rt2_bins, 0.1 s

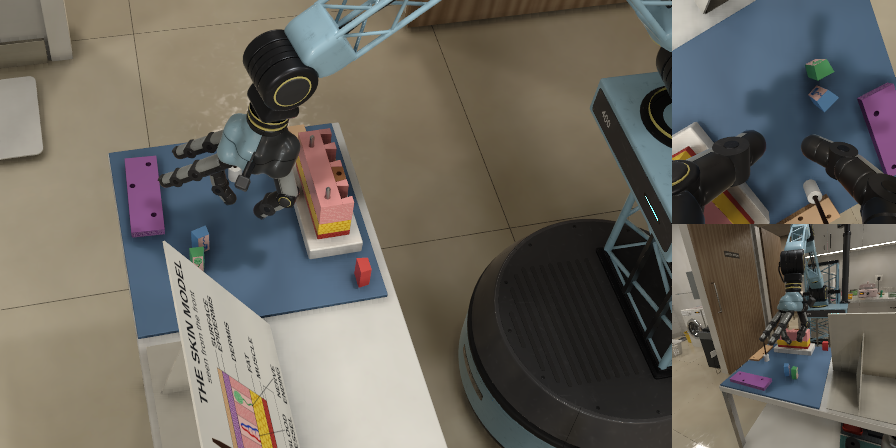R 841 61 958, 16 -1 -99, 84 -52 14, 29, tips 0 -28 176, 30 120 161, 0 25 178, -30 124 158. Camera 1026 1064 2237, -19 -58 -79, -97 22 7

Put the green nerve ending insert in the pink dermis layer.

0 142 132 122 126 134 150 204 128 128 128 128 128 128 128 128 128 128 128 128
